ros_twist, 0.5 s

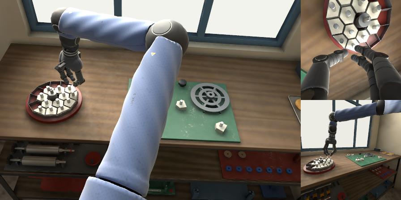R 854 60 101, 7 12 -99, 50 86 14, 12, tips 0 -19 176, 15 20 179, -15 11 176. Base. Camera -3 -320 986, 67 1 -74, 9 -99 7

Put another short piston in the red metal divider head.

twist: {linear: {x: -0.054, y: -0.247, z: 0.018}, angular: {x: -0.02, y: 0.01, z: -0.33}}
gripper: {position: 0.028}
thumb: {thumb_x: 0.000, thumb_y: 0.000, thumb_z: 0.000}
index: {index_x: 0.000, index_y: -0.002, index_z: 0.000}
middle: {middle_x: 0.000, middle_y: 0.005, middle_z: 0.002}
cmd_vel: {linear: {x: 0.000, y: 0.000}, angular: {z: 0.002}}
